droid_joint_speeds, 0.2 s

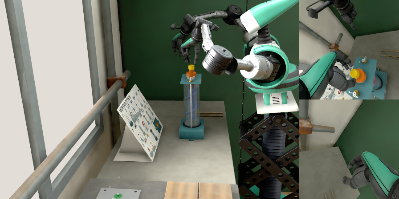R joints 148 38 -122 103 91 -92 100, 519 -201 400, 1 0 -100, 68 -73 0, 16, tips 15 25 125, 15 69 125, 6 44 74, -10 40 66, -21 39 59. L joints 117 48 -76 122 94 -77 39, 405 40 408, 0 0 -100, -77 64 0, 36, tips 15 -21 124, 24 -72 125, 6 -72 125, -10 -41 59, -22 -41 52. Torso joints 241. Base. Camera 165 1783 795, 25 -91 -32, -97 -25 -5

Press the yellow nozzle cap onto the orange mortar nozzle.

[0.00, -0.01, 0.00, 0.00, 0.00, 0.00, 0.01, 0.83, 0.000, 0.000, 0.000, 0.000, 0.000, 0.000, 0.000, 0.000, 0.000, 0.000, 0.000, 0.000, 0.000, 0.000, 0.000, 0.19, 0.34, 0.32, 0.04, 0.40, -0.35, -0.12, 0.44, -0.001, 0.047, 0.001, 0.000, -0.051, 0.000, 0.000, -0.055, 0.001, 0.001, 0.004, 0.026, -0.001, 0.000, 0.010, 0.000, 0.000, 0.000, 0.00]
